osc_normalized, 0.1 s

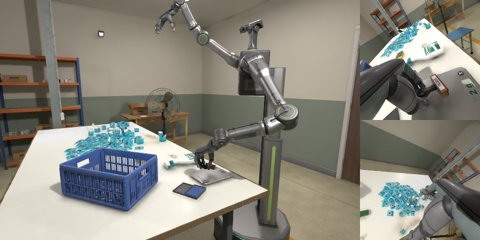R 708 29 1735, 0 0 -100, 100 0 0, 114, tips 18 -13 147, 25 124 148, 5 125 149, -15 125 145, -33 123 122. L 322 473 840, 3 -13 -99, -84 53 -10, 21, tips 19 -30 149, 25 -69 150, 5 -67 150, -15 -61 145, -32 -64 130. Camera 176 1616 1310, 25 -95 -17, -97 -25 0

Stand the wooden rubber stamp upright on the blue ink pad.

[0.000, 0.000, 0.000, 0.000, 0.000, 0.000, -1.00, 0.000, 0.000, 0.000, 0.000, 0.000, 0.000, 0.000, 0.000, 0.000, 0.000, 0.000, 0.000, 0.000, 0.000, 0.000, 0.016, 0.011, 0.037, 0.059, -0.037, 0.075, 0.89, 0.000, 0.000, 0.000, 0.001, -0.001, -0.006, 0.000, 0.000, 0.000, 0.000, 0.000, 0.000, 0.000, 0.000, 0.000]
